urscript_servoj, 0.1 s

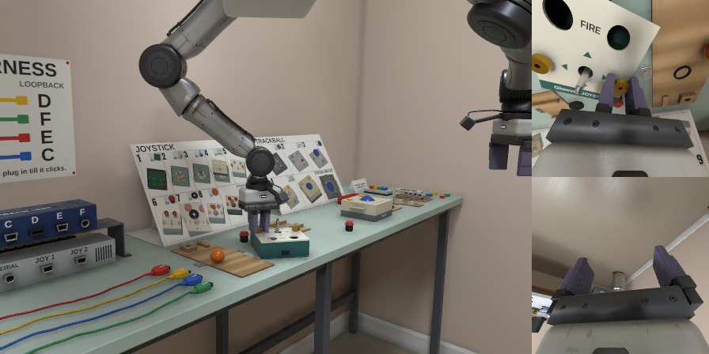R joints 59 -6 -88 50 62 -74 59, 536 87 247, 0 0 -100, 0 100 0, 94. L joints -53 4 3 104 6 -51 108, -7 272 63, 0 0 -100, -94 -35 0, 20. Torso joints 736. Base. Camera -45 -825 362, 5 99 -15, 100 -5 1
servoj([1.0213, -0.1020, -1.5374, 0.8754, 1.0829, -1.2976, 1.0377]) # right
rq_move(0) # right
servoj([-0.9250, 0.0685, 0.0439, 1.8134, 0.1006, -0.8948, 1.8893]) # left
rq_move(202) # left
set_torso([0.736])
set_base([0.000, 0.000, 0.0000])

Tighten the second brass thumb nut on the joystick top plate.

servoj([1.0224, -0.1010, -1.5370, 0.8768, 1.0832, -1.2987, 1.0379]) # right
servoj([-0.9158, 0.2485, -0.1253, 1.8158, 0.0655, -0.8828, 1.6614]) # left
rq_move(229) # left
set_base([0.000, 0.000, 0.0004])
